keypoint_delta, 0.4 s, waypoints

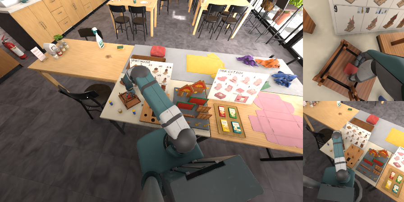R -236 841 581, -56 79 -23, 70 61 37, 23, tips 12 32 126, 23 68 98, 7 73 101. Base. Head -17 58. Camera 864, 0 85 53, 100 0 0

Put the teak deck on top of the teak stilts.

R503508484502510539485491516t503519494i500500500m499499501 B500500500
